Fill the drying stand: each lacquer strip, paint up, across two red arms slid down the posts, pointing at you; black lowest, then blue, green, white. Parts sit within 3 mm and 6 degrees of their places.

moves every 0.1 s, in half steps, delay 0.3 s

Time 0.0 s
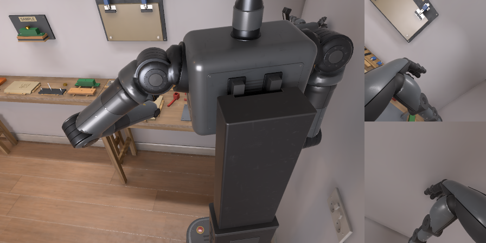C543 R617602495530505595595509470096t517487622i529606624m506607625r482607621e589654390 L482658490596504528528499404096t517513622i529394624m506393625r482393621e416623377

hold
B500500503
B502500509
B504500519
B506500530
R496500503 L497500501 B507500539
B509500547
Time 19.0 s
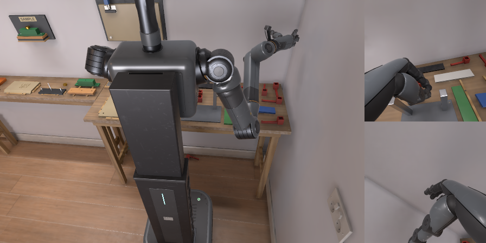C543 R612633536518505598598509482096t517487622i529606623m506607625r482607621e552678424 L520691530538593497508494401000t516461623i524447625m506456570r487459562e414643519

L450526422490532517500t500503500m500500501e469492501
L448530416489532519500t500500501i500499500e471496500
L451532420491530520500t500499500i500501500e481498498
L454532428493528519500e487498499
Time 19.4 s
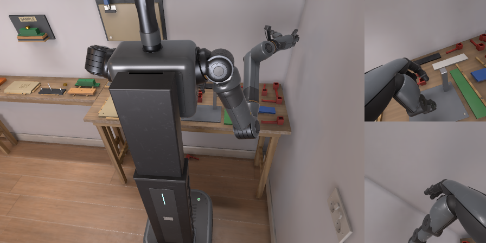C543 R612632536518505598598509482096t517487622i529606623m506607625r482607621e551678424 L512695517528595487493488401032t517487623i527421625m506456574r487460567e408642519

L463528438495524515500e494498499
L470524451496520514500
L478520463497516512500
L486514474497512507500
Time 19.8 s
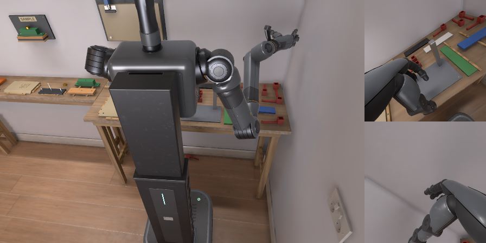C543 R612632536518505598598509482096t517487622i529606623m506607625r482607621e552678424 L500701500511597476473480406032t517487624i527420625m506456575r487460567e403642518

L492508485498506504500
L496502494
hold
L500500500
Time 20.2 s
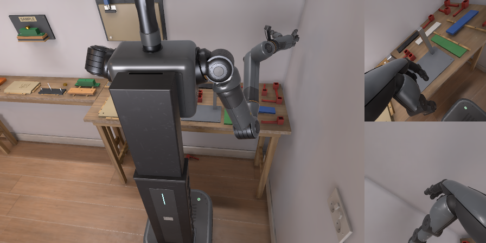C543 R612633536518505598598509482096t517487622i529606623m506607625r482607621e552678424 L495706491499596473464475410032t517487623i526421625m506456575r487460567e403642518

hold
L494504499
L481510498
L463520494
L445530490e452498489
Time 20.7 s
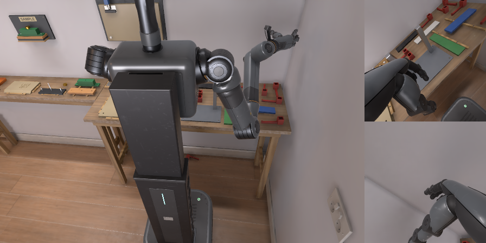C543 R612633536518505598598509482096t517487622i529606623m506607625r482607621e552678424 L494706490499596473463475411032t517487623i526421625m506456575r487460567e403642518

L428540489503500499500e437494484
L414548486e424494473
L404554484503500499500e415492465
L398558486503500499500e414488458
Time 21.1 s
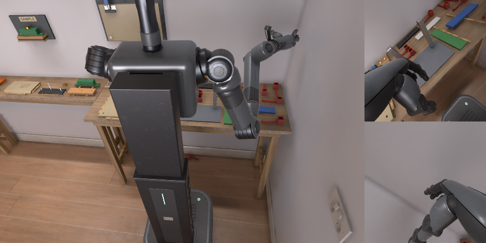C543 R612633536518505598598509482096t517487622i529606623m506607625r482607621e552678424 L485711489499596473463475410032t517487623i526421625m506456575r487460567e392642515

L398560486503500499500e417484455
L400562487503500499500e423482451
L399562490503500499500e426482441
L400562491504498497500e424486427
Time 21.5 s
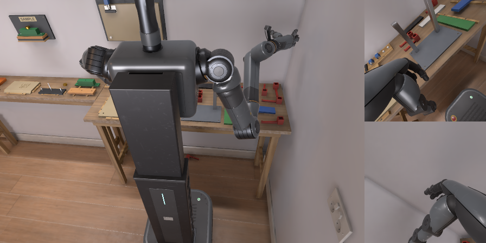C543 R612632536518505598598509482096t517487622i529606623m506607625r482607621e552678424 L467722486500597476463477410032t517487623i526421625m506456575r487460567e378641509

L405560491505498498500e433490425
L410556494e447488433
L423548495503500499500
L438538495503500499500
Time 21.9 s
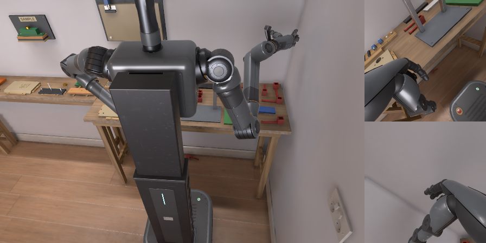C543 R612633536518505598598509482096t517487622i529606623m506607625r482607621e552678424 L445735484501597478463480409032t517487623i526421625m506456575r487460567e362637496

L454530499
L470520499
L480512500
hold
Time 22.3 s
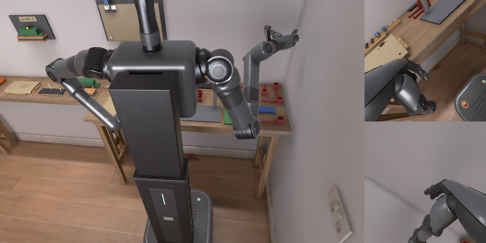C543 R612632536518505598598509482096t517487622i529606623m506607625r482607621e552678424 L428746482502598480463482409032t517487623i526421625m506456575r487460567e353635485

hold
hold
hold
hold
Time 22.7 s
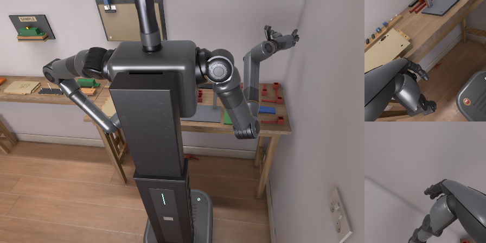C543 R612632536518505598598509482096t517487622i529606623m506607625r482607621e552678424 L423749482502598480463482409032t517487623i526421625m506456575r487460567e352634483

L502500501
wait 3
Rm500499500
Rm500485500r501492501
Rm500453486r503463497
Ri500499500m500445466r505438472
Rm500458454r504446451
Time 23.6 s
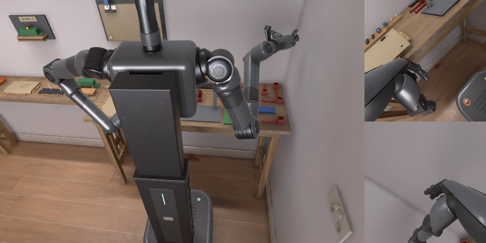C543 R612632536518505598598509482096t517487622i529606623m506607625r482607621e552678424 L423749482502598480463482409032t517487623i526421625m506456575r487460567e352634483

Rm500482465r502472455
Rr500494475
Rm500498494r500498492
Rr500500495
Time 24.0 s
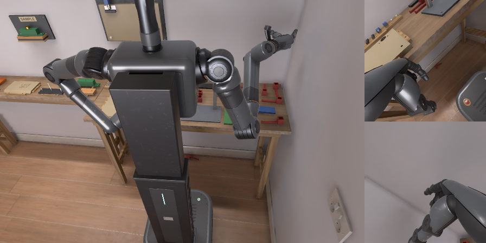C543 R612632536518505598598509482073t517487622i529605624m506549593r487546595e552678424 L423749482502598480463482409032t517487623i526421625m506456575r487460567e352634483

R497506496500496500500t500505502i499490502r500501496 L495496496503502499500
R490516489498490499500t500511502i498484502 L485490489507502499500
R481532478496482498500i499485501 L474484479513504500500
R471548467495474497500t500510500i499489499 L462476467519506498500
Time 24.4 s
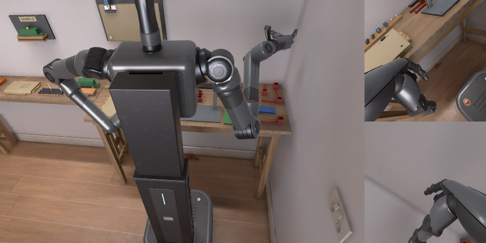C543 R612632536518505598598509482071t517487622i529605624m506544575r487539570e552678424 L423749482502598480463482409032t517487623i526421625m506456575r487460567e352634483

R463564456495466496500t500511500i500497500e486462388 L456472462521506497500e479472468
R456576448495458496500t500511500i500495500 L452470460523508498500e478470461
R453586445494452495500t500503500i500494500 L450470461523508498500e479468455
R451588444494450493500t500511500i498483498m500500498r500500498 L449470458524508496500
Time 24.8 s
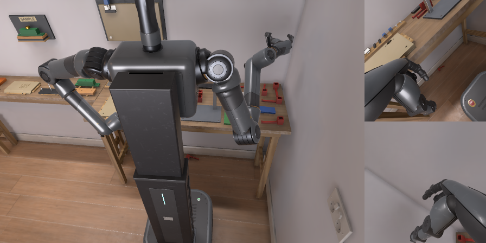C543 R608640532505507600600508494050t517499624i527587625m506544575r487540567e549676412 L418745479502599489460491409032t517487623i526421625m506456575r487460567e348631478

R449590443494450493500t500502500i500499500m500501500r500500499 L450470461524508496500
R448592445494450493500t500509500i499494500m500500499r500500499 L450472461522508495500
R450592446495450491500t500498500i501508501m500500501r500500501 L452472462522508495500e491480472
R450590446497450492500 L457474465520506496500e493486472
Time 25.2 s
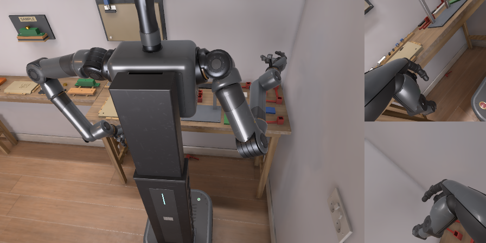C543 R597657520473511596596504527036t517508624i526579625m506544574r487540566e548661388 L407739470504600507455508411032t517487623i526421625m506456575r487460567e344624470

R447590442498450490500 L464480472517506497500e495490482
R446588440499452488500 L475486482512504497500
R447582438501458487500e523490508 L485492489507502499500
R444580434504462486500e509504509 L494498495
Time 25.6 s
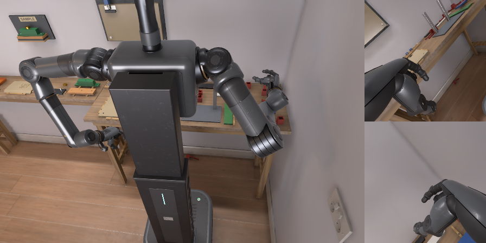C543 R584676507442516580581499559034t517511624i527581625m506544574r487540566e555646379 L397732463509597523450524417032t517487623i526421625m506456575r487460567e342619464

R443576429508464484500e503510508
R442572425510468483500
R443566418515474483500
R442562416518478484500
